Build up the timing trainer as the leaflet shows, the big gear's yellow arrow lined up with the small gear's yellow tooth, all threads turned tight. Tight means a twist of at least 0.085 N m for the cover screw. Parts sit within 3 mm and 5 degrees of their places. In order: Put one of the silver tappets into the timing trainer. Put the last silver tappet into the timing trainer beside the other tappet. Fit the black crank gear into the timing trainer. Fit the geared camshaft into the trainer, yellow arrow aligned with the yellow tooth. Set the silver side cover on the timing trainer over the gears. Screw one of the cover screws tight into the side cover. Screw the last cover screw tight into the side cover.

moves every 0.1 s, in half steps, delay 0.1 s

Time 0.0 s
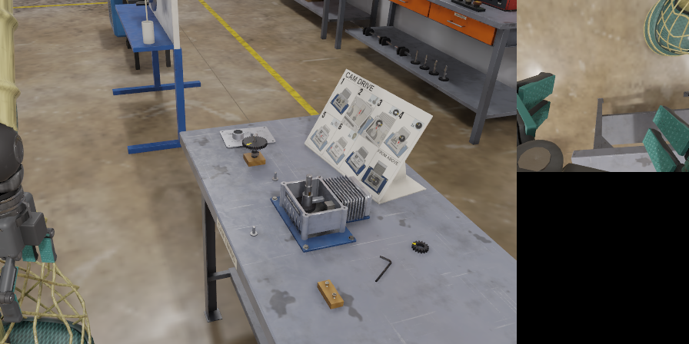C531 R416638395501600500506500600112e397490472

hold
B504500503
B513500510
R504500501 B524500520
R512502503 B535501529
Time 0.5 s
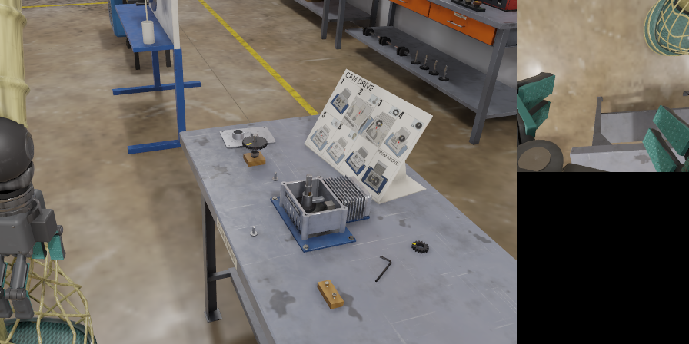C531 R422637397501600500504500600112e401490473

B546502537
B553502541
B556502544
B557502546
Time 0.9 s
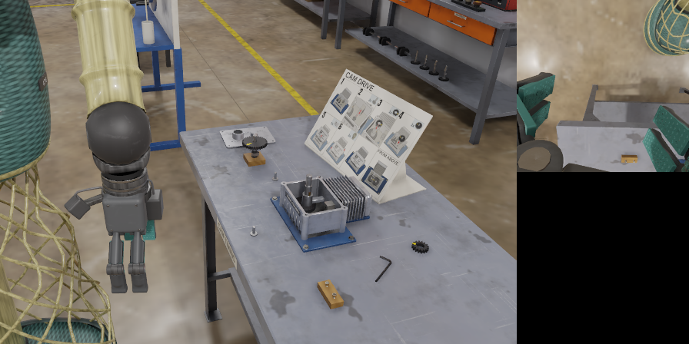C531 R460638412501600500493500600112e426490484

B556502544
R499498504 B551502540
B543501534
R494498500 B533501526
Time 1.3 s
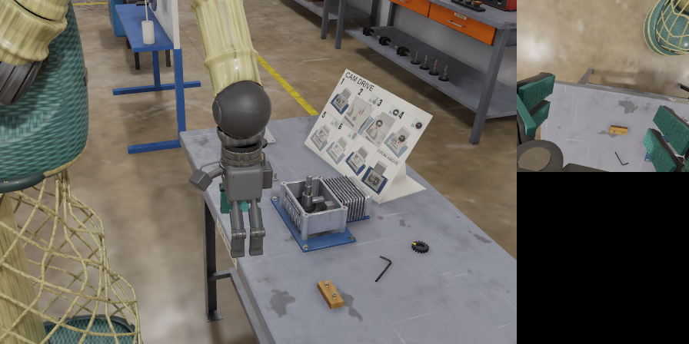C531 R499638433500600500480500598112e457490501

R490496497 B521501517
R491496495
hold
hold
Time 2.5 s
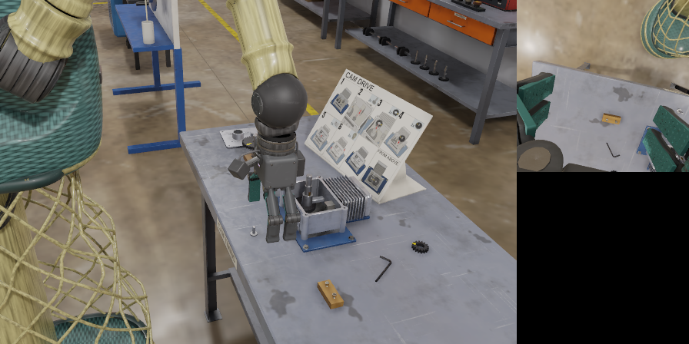C531 R509639442498600501475499597112e469490508

R478524533504490516500e512510503
R473526538503486518500e512510501
R469530543504484522500e514512502
R466532549504484524500e518514503
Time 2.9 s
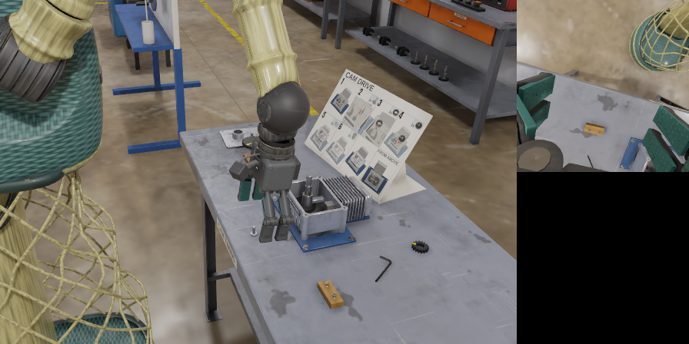C531 R504645450486599503466492594112e471492509

R461532551503482526500e517516505
R456530552503480528500e519518505
R451530551502478530500e521522506
R449528548502474532500e522522504
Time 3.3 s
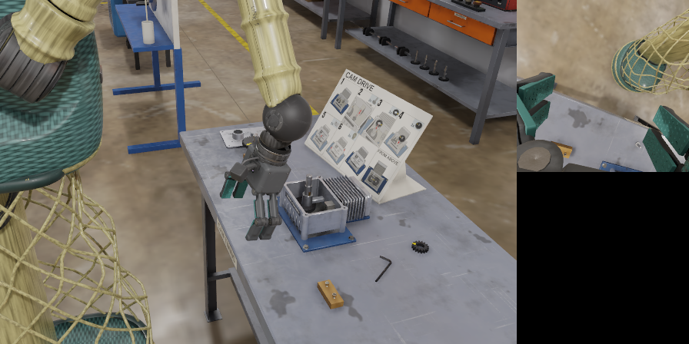C531 R495652461466594501456483588112e475496510

R450526546501472534500e522524504
R449524542499470533500e524524504
R448522537495468532500e524526504
R451518534493466531500e524526504
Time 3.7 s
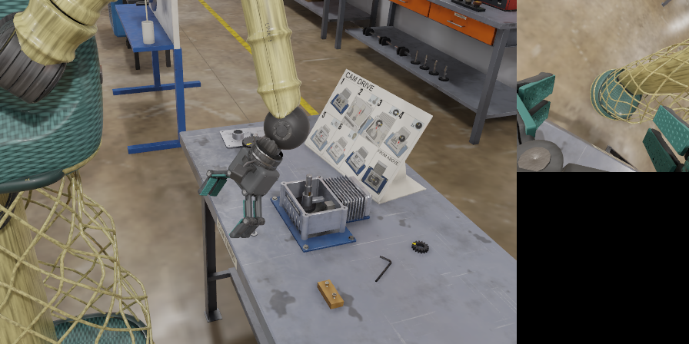C531 R484658470445583491443471577112e480500511

R456516531493464531500e525528507
R466514526492462529500e525528507
R471514521491460526500e525530509
R480514519490458522500e523530506
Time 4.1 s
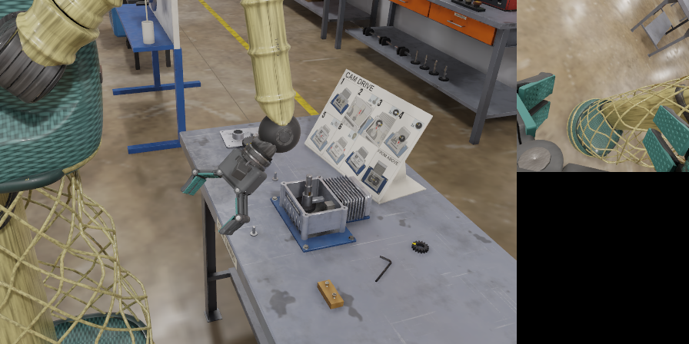C531 R475661476434568469431461561112e485506513

R488514520491456518500e522528504
R498514522490454514500e521528506
R508516525491452510500e521528508
R515520529492452506500e521530508
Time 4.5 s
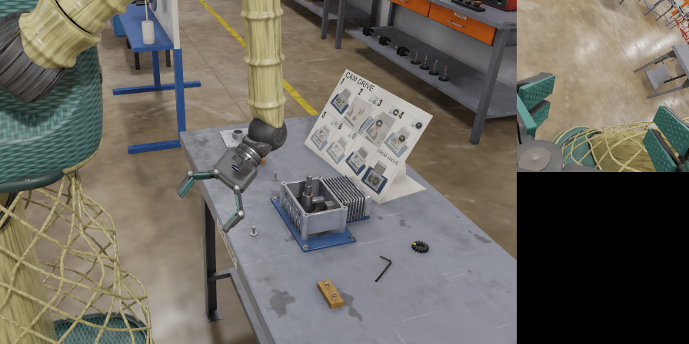C531 R473664481441556442419455539112e490512515

R522522533495452503500e521530508
R529522539497452497500e519528507
R535524545500452494500e517526507
R536526551502454492500e517528507
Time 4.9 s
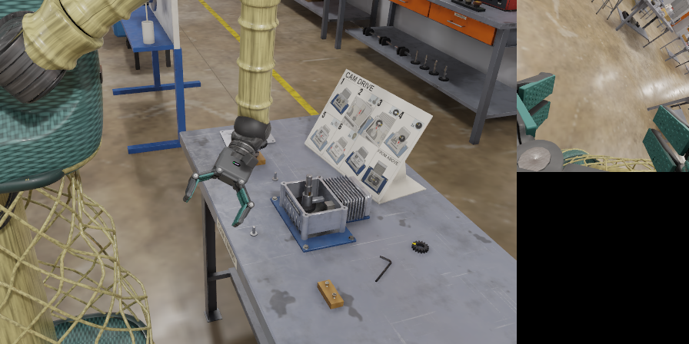C531 R479669488466553423411456509112e494519516

R537524560505458489500e515526506
R538524566508460486500e513524506
R535522570511460484500e513522504
R534520574513462485500e512520503
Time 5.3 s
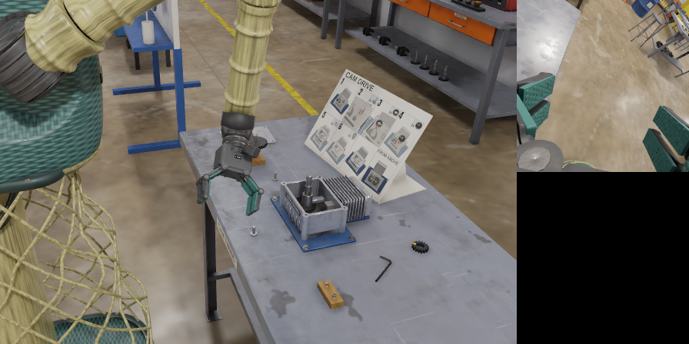C531 R487675502496558419409464478112e497524518

R531518575513468485500e512520503
R527516576515470483500e510520503
R523512575515472483500e510518503
R519508572516476486500e508516502
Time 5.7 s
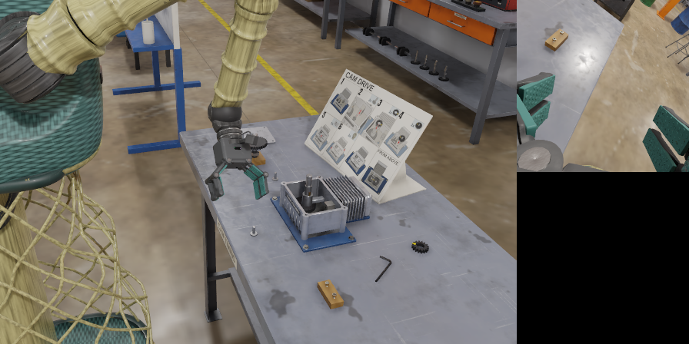C531 R494678518523565427414478453112e500529519

R517506567516478488500e508512500
R512504561516482488500e506512500
R508502554513484489500e506512502
R508500546511486491500e504510501
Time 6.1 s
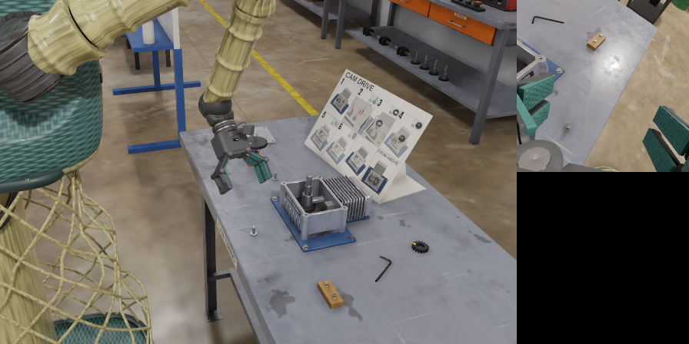C531 R497679533539569439421492439112e502532519

R506500537510490493500e505506497
R503500528507494496500e502506499
R502498517505496497500e499502502
R500500508e500502500
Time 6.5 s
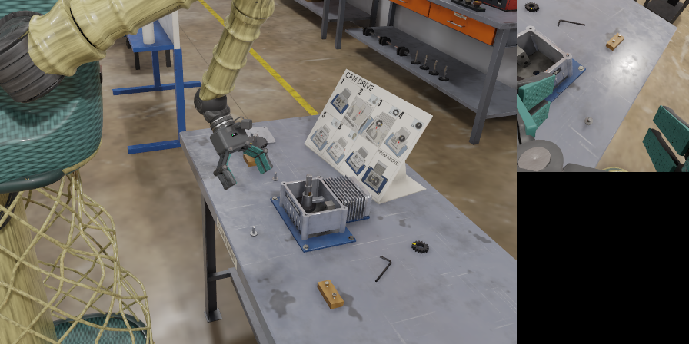C531 R499679540546571447425499434112e502534520

hold
hold
hold
R500516500500498500460
R500534500500498500460
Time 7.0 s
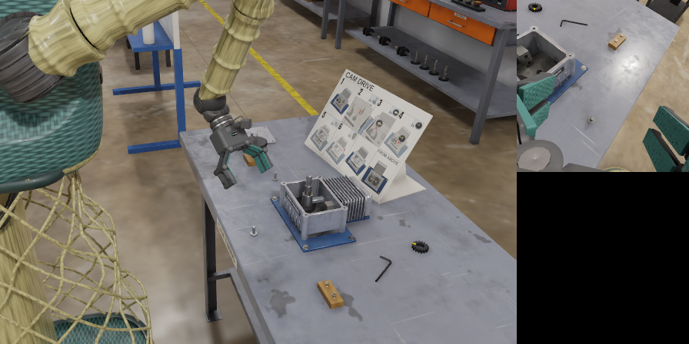C531 R499679541547571447425500433112e502534520

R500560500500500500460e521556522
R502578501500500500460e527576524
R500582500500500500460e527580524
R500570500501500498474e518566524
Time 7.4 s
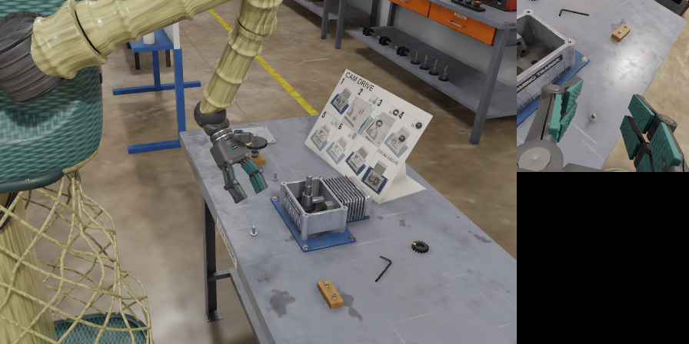C531 R499692541547571447426500433060e507546524

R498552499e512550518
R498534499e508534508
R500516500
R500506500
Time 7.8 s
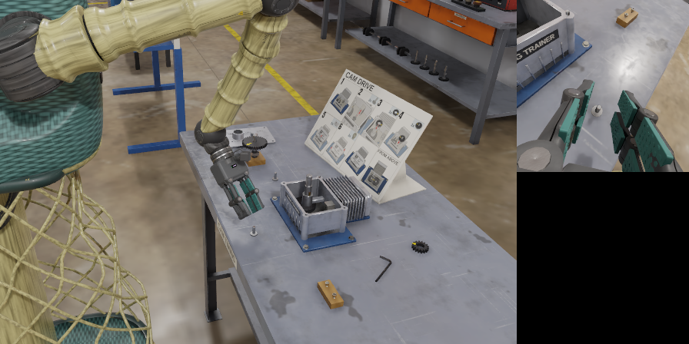C531 R499703541548570447426500433034e510557528

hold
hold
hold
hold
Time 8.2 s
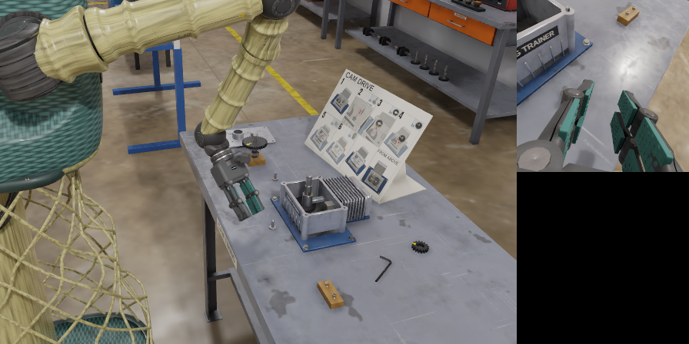C531 R499704541548570448426500433034e510558528

R514500508500508500500
R532500519500516500500
R550500530499526502500e503504488
R558500537499530502500e506510487
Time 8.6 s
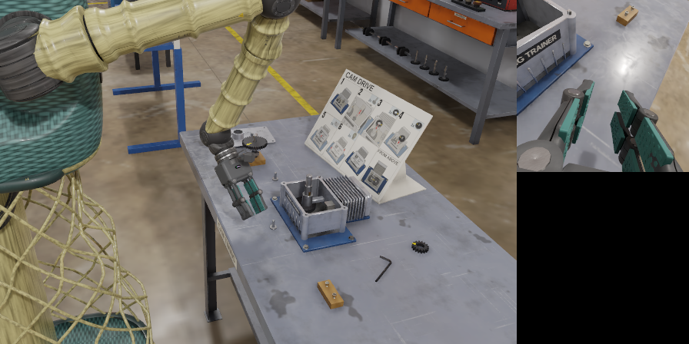C531 R502704542545570445422500437034e510558528

R552500531500526500500e505510491
R536498520500518500500e504510495
R518498511500510500500
hold
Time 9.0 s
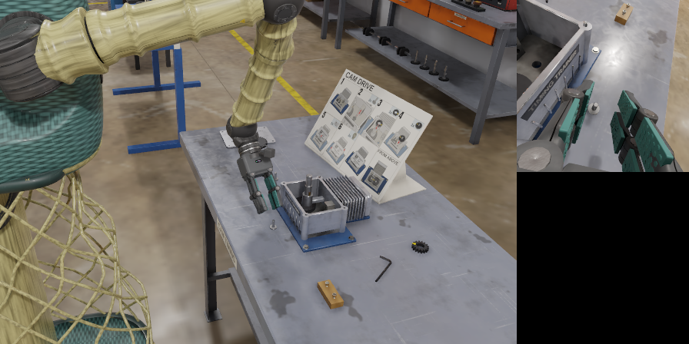C531 R513704549533571437412499453034e511560526

hold
hold
R506512487
R511526476
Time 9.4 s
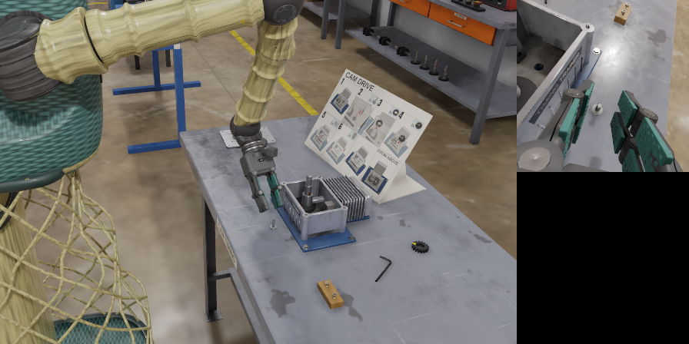C531 R513704549532571437411499454034e511560526

R510532478501500498500
R508532488
R504524495e505522497
R501516498
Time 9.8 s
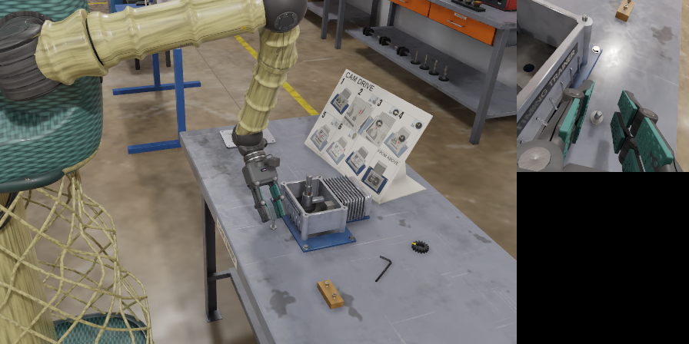C531 R516711545532571437411500454034e512565525

R498510499
hold
hold
hold
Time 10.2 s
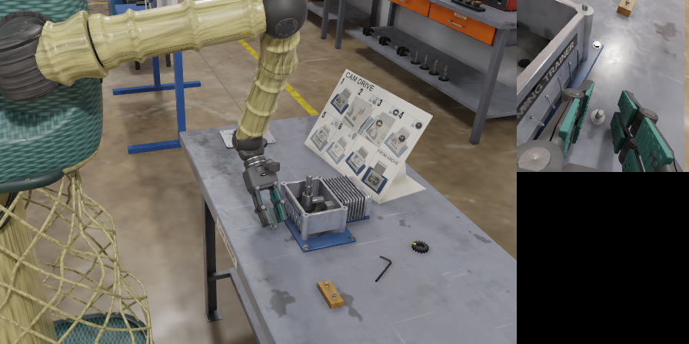C531 R516713545532571437411500454034e512567525

hold
R500498500500500500466
hold
hold
hold
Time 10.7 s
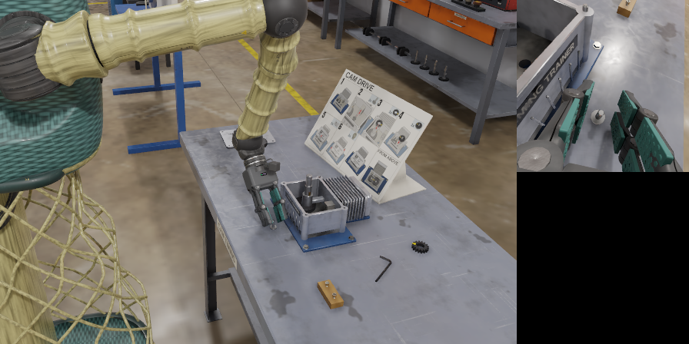C531 R516713545533571437411500454034e512567525

hold
hold
hold
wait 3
R499494498507500504500
